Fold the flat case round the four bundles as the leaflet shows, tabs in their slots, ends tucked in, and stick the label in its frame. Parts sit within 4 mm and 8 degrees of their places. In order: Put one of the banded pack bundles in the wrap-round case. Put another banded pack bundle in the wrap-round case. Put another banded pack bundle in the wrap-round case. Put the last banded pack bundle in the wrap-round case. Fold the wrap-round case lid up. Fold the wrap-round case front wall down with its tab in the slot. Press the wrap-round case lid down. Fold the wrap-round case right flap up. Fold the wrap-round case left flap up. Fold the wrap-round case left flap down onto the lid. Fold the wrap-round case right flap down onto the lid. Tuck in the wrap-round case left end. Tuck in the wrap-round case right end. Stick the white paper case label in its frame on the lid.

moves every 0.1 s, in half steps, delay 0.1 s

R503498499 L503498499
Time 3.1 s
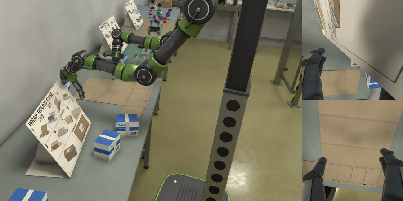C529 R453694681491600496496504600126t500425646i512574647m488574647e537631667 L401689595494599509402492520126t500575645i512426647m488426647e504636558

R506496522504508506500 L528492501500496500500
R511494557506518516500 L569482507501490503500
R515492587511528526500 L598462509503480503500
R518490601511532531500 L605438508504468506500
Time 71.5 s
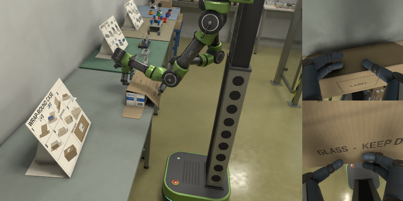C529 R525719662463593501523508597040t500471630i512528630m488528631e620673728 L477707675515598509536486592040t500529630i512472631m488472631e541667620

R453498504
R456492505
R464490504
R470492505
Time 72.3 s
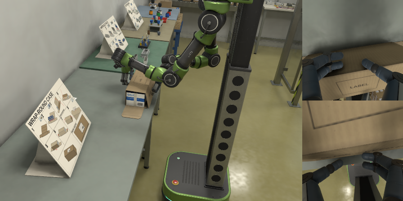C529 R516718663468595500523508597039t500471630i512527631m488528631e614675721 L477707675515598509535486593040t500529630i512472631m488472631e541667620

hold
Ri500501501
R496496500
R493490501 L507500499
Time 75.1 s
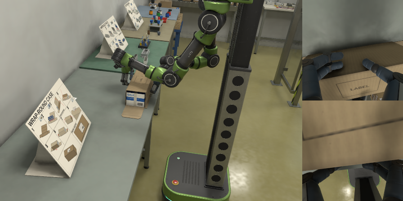C529 R514721664468595500524508597040t500471630i512529632m488528631e613676720 L477707675515598509536486592041t500531630i512472631m488472631e540667620

R550474491 L496498500t500499499
R543474492 L496498500
R524484495
hold
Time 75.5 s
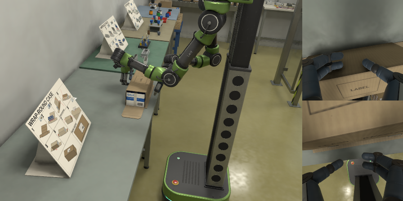C529 R521717663468595500524508597039t500471630i512528631m488528631e616675724 L476707676515598509536486592040t500530629i512472631m488472631e540667621

hold
hold
hold
R503496499 L503494499
R503486499e500486500 L504484500e500486500
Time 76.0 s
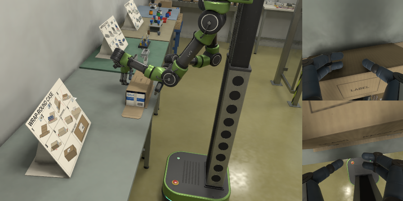C529 R521717663468595500524508597039t500471630i512528631m488528631e616675724 L475707676515598509536486592040t500529629i512472631m488472631e540667621

R503470499e500468500 L503470499e500468500
R502452501e500454500 L503452499e500452500
R502438501e499448497 L503440499e497446501
R503436499e499448497 L503436499e497446501
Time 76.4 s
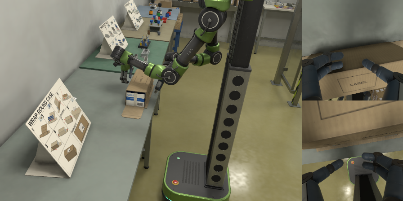C529 R521713663468595500524508597039t500471630i512528631m488528631e616670724 L476702676515598509536486592040t500529629i512472631m488472631e540663621

R503442499e498448499 L502440501e497446501
R503444499e498448499 L502444501e497446501
R500446500e498448499 L503446499e497446501
R501446498e498448499 L503446499e498446499
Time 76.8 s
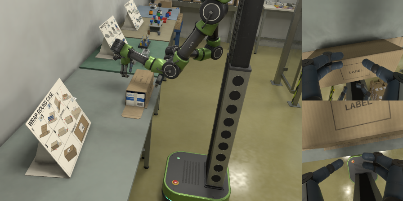C529 R521701663468595500524508597039t500471630i512528631m488528631e616659724 L476691676515598509536486592040t500529629i512472631m488472631e539651621

R503446499e498448499 L503446499e498446499
R503448499e500448500 L501446498e498446499
R503452499e500448500 L501450498e498446499
R503462499e500448500 L503462499e500448500
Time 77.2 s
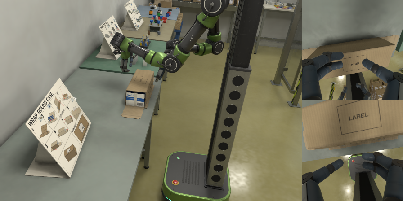C529 R521693663468595500524508597039t500471630i512528631m488528631e616652724 L476683676515598509536486592040t500529629i512472631m488472631e540644621

R502476501 L503478499
R502490501
hold
hold
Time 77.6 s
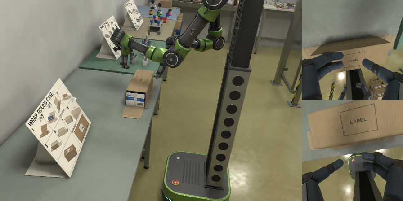C529 R521688663468595500524508597039t500471630i512528631m488528631e617646724 L476678675515598509536486592040t500529629i512472631m488472631e540638621

R491496535497496501500 L534506471503494512500
R480496572495492502500 L565518443507488525500
R475494600494490504500 L593528420510484533500
R474494606493490506500 L602526413513482536500
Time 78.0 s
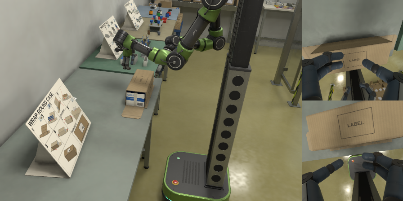C529 R518688670468595497521510597039t500471630i512528631m488528631e621645721 L481680670506599512533487593040t500529629i512472631m488472631e555645613

R472496608495490507500 L603528411513482536500
R468504606496490505500 L595534414513482536500
R464526595496490505500 L571552424513482536500
R465548578496490505500 L544570438514484534500
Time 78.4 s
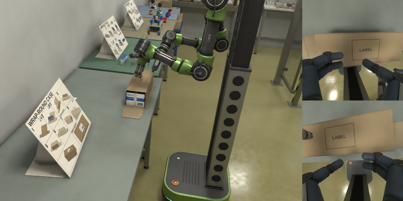C529 R513688688465593491514515598039t500471630i512528631m488528631e620646713 L498686655483597519526485595040t500529629i512472631m488472631e587648602

R477556549 L522570459510488524500
R488550523499496502500 L510558481
R497538507 L504540495
R499524502 L503526499
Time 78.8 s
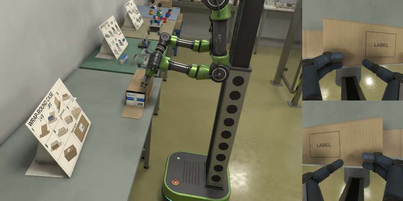C529 R509697696464592488510517598039t500471630i512528631m488528631e617646711 L501697649470593523522483596040t500529629i512472631m488472631e598646599

R503512499
R503504503 L502502494
R506480526 L496480472
R507456555m500502502 L488456445m500499502
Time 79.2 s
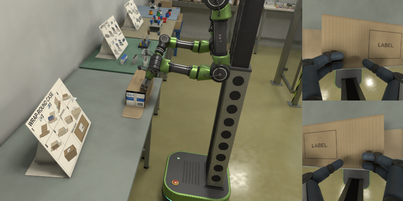C529 R509699696464592488510516598039t500471630i512528631m488527629e616646711 L501699649469592523522484596040t500529629i512472631m488473629e598646599

R505454587m500502501 L475454416m500499501
R501470609498502499500m500501500 L466470396501500498500
R499490621497502497500 L459490387502498496500
R497502625496502494500 L453502385501498494500
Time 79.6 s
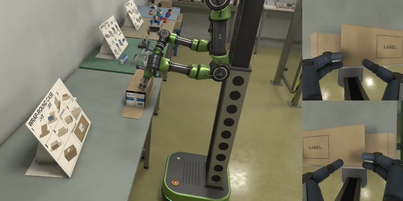C529 R510692711464592487510517598040t500471630i512528631m488528631e612647707 L497692634470592523522483596040t500529629i512472631m488472631e595647604

R493514623497502492500 L453514385501498492500
R493528619496504490500 L453528391503498488500
R491554603493504486500 L458554409504496484500
R490580580490506483500 L463580428504494480500
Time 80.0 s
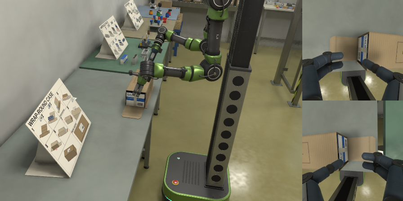C529 R508695730467593485512520597040t500471630i512528631m488528631e602648710 L490695617473593525520480596040t500529629i512472631m488472631e586648605

R487600555487506479500 L469600450506494476500
R488606538485508479500 L475604468506492475500
R491576522489506485500 L485576483504494480500
hold
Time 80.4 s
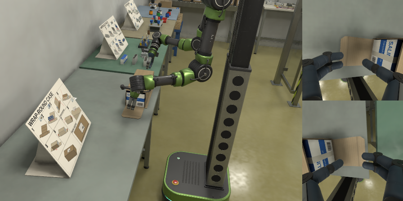C529 R506712742478595477519527595040t500471630i512528631m488528631e588647720 L484712607486595529513473595040t500529629i512472631m488472631e569648600

R501510503499502497500
R504500500 L503500499
hold
hold
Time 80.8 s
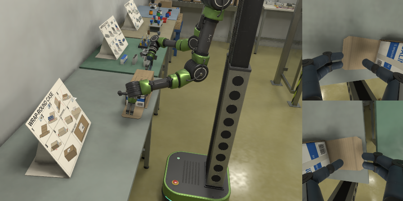C529 R506715742480595476520528594040t500471630i512528631m488528631e587647721 L483715607489595529511472595040t500529629i512472631m488472631e568648600

R501518503494498493500 L500518496503500493500
R500536504488498486500 L501538494507500483500
R501550507486498481500 L501552492509500478500
R504550506486500481500 L501552492508500477500
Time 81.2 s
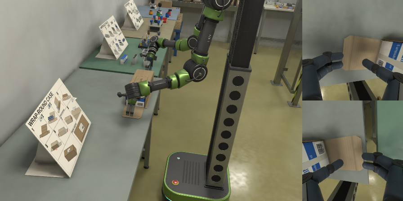C529 R506719743485595472521530593040t500471630i512528631m488528631e582646725 L483719606494595531510470595040t500529629i512472631m488472631e562647598

R504538502490500487500 L502538494504500484500
R503524497494500493500 L504522500
R503510493 L506510507
R503502488 L506502511
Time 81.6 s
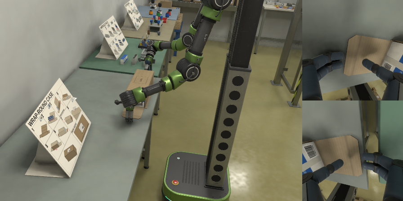C529 R506726743492594467523534591039t500471630i512528631m488528630e578645729 L483726605502594534507466594040t500529629i512472631m488472631e557645596

R501500483 L506502516
R499500482 L506502518i500499500
R497498486 L503500512
R498494488m500498500 L502496510
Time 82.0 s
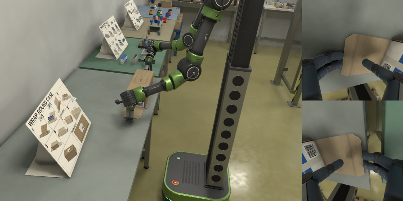C529 R506725741492594467523534591041t500471630i512528631m488530630e578645728 L484726607502594533507467594041t500529629i512472631m488471630e557645597

R499478491m500496500 L503480508
R500458489i500497499m500494499 L504458510i500501500m500504500
R498432480502500501500m500492499 L506432518498500499500i500503499m500506499
R498416469507500499500i500495499m500491499 L507416529496500500500m500507499
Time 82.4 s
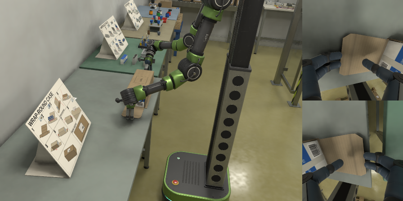C529 R506721740492594468523533591044t500471630i512531632m488533631e581646725 L484721608502594533507467594045t500529629i512469631m488467632e561646598

R496416459510500498500i500494498m500490498 L510416539491500501500m500509498
R495430455508500497500m500489498 L511428541491500501500i500505498m500510498
R497458466504500500500i500494498m500488498 L508456532i500503499m500511498
R500484485500500500500m500489498 L505484513i500501500m500511498
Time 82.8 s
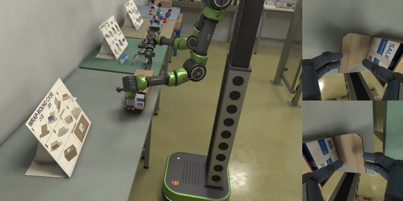C529 R505707735493596474524527593042t500471630i512529630m488531630e585647720 L485708613502596527507473596042t500529629i512473630m488468631e566647601

R506512516495500502500i500496499m500489499 L499510482504500500500i500499501m500511498
R509532541490500502500 L495530456509500499500m500510499
R510556552488500503500i500501501 L493554445513500501500m500508499
R509574550488500503500i500503501m500497500 L494574448513500501500m500500501
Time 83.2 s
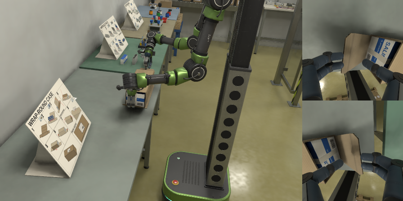C529 R505708737493596472523529593036t500471630i512525629m488524630e584647722 L485709611502596529507471596038t500529629i512473631m488476629e565647600

R508582532m500505501 L499582467m500495501
R506578516m500507501 L500578485m500494501
R505552504 L502552496500500500500
R504526500m500504501 L503526499
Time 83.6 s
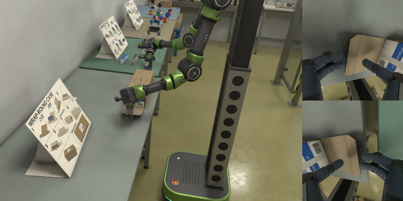C529 R506723743492594466523535591038t500471630i512527630m488525630e578645729 L484723605502594534507466594039t500529629i512472631m488474630e557645596

hold
hold
hold
hold
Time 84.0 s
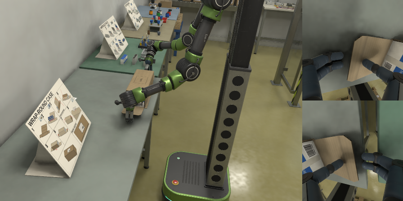C529 R507725743492594467523534591039t500471630i512527630m488528631e578645729 L484725605502594534507466594040t500529629i512472631m488473630e556645596

R495500485 L504500517
R490500472503500499500 L506500531498498499500
R491502470515500495500 L507502534485498500500
R496502479529500493500 L505502524469500502500
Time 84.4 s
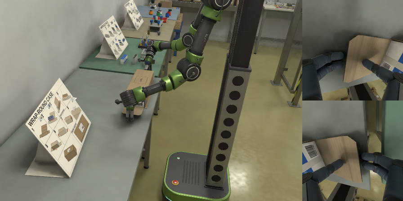C529 R505725740493595469523532592039t500471630i512527630m488528631e578645727 L484726609503595532506468595040t500529629i512472631m488473630e558646598

R501504487541500491500 L503504512459500504500
R503504493543500490500 L502504505455500505500
R502504496546500489500 L504504502455500505500
R502506496546500489500t500499500m500499499 L502506501453500504500t500500501
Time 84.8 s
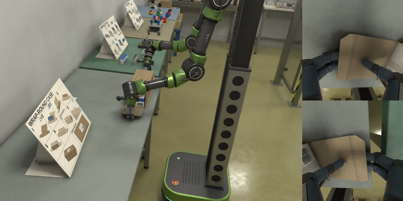C529 R505726739498600493524507597040t500472629i512529631m488529632e583647721 L484726610501600507507493599041t500529628i512472631m488471631e564647601

R502504496547500487500 L502504501453500504500
R502500496544500488500t500498501 L504500502455500505500i500501499
R502496494540500489500t500498502m500498498 L502496505459500504500t500500502
R502494490534500491500m500497498 L504494510464500502500
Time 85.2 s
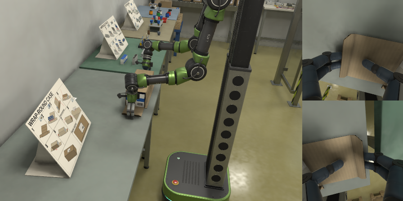C529 R505726739504599515524484596040t500472628i512529631m488530632e585647718 L484726610499599485507515599041t500529628i512471631m488470632e567648603

R500494485526500494500t500498503 L503494512473500502500t500501503m500503498
R501496483517500496500t500497503i500498499m500496498 L505496515482500501500
R502498481510500498500 L506498516489500500500t500500501i500502499m500499500
R501500483t500495502m500495497 L506498516t500499499i500504499m500501500
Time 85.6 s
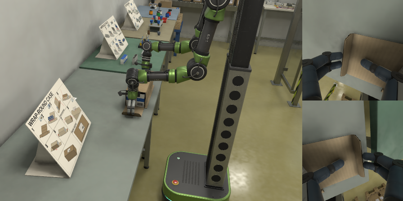C529 R505725737507595529523470592039t500473629i512529631m488530631e586648716 L485725611498595470507530595038t500526629i512471631m488469632e569648605

R501500487 Li500503499m500501500
R501500492498500499500 L504498506502500501500t500500499m500501499
R501492492486500503500t500496501 L504492506515500500500t500504501i500501500m500504499
R501484492471500507500t500496501m500496499 L504484506531500498500m500504498
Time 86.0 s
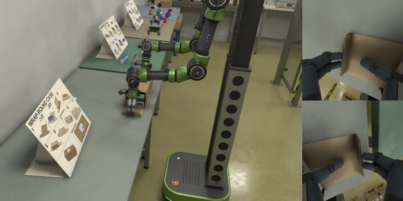C529 R505724736507596528523471593041t500470630i512528630m488528630e587648716 L485724613498596471506529595039t500526628i512471631m488469631e569648605

R502478494459500511500 L504480506543500496500m500505498
R502476494456500512500t500501499 L502476505545500495500i500501499
R502476494454500511500t500503499m500496500 L502474505547500496500m500505499
R501474494454500511500i500501500 L502472505547500496500i500501499
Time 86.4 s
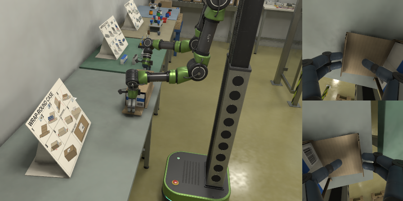C529 R504721734501600504524496597041t500469630i512527630m488528630e587648717 L485721614500600496507504600041t500529629i512472630m488471630e569648603

R501470494454500511500 L504470506547500496500i500501500
R499466491456500512500 L502466510547500496500m500505499
R499458487458500513500 L505458515545500497500
R498450480459500511500 L504452521543500496500
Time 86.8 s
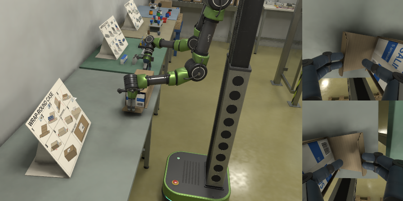C529 R504716733495598480524520595040t500471630i512528630m488528630e585647719 L485716616502598520507479598041t500529629i512472630m488470631e567648602

R497446471463500510500 L507448529538500497500m500506499
R496446464468500508500 L509448536534500497500
R495452456475500507500 L510452543525500498500i500499500
R494458454481500503500m500497500 L508458547518500499500
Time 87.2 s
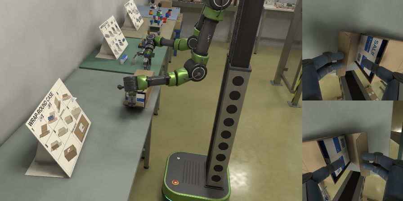C529 R503707727490591461522541589040t500471630i512528630m488527630e585647721 L486707621503591541507459591039t500529629i512473630m488473630e566647601

R494468452493500501500 L510468548507500499500m500503501
R495478455503500499500m500499501 L509478545497500501500
R495490456514500497500m500500501 L509490541487500501500m500500501
R495498461519502495500m500501502 L508496538480500502500i500500501m500499501
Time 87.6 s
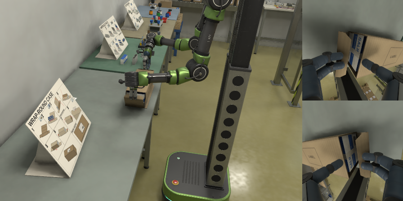C529 R502701719490591459522542588038t500471630i512528630m488525630e588648718 L487701630503590542507457590038t500529629i512472630m488476630e569648602

R496502468519502495500i500500501m500502502 L506502531480500502500m500498501
R497504477517500496500 L507504525482500501500m500497502
R499506482512500497500m500503502 L505506519487498501500m500496502
R498506484510500496500m500504501 L504508517489500500500m500495502
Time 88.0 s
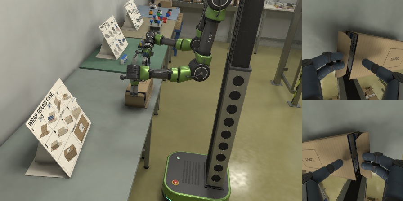C529 R501701715492594468523533592039t500471630i512528630m488525630e589648716 L488701633502594533507467594038t500529629i512472630m488476630e571648603

R498506484510500498500m500504501 L505508515489500500500
R500506485510500498500 L505508515491500501500i500500502m500495502
R500506485508500497500i500500502 L505508515491500501500m500495502
R499506487508500497500m500502502 L505508515494500499500
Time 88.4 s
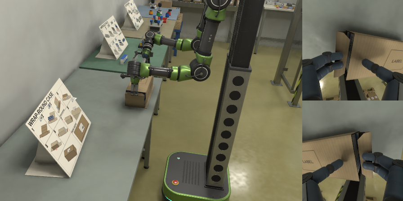C529 R501701713494597475524526594040t500471630i512528630m488528630e590648715 L488701636502597526507474596040t500529629i512472630m488472630e572648604

R500504485 L505506515496500500500i500499502
R500502485 L505504515
R500500485497500501500m500500501 L505500513502500501500i500499500m500500501
R500494489495500502500i500500499m500499499 L504494510504500500500i500501499m500502499
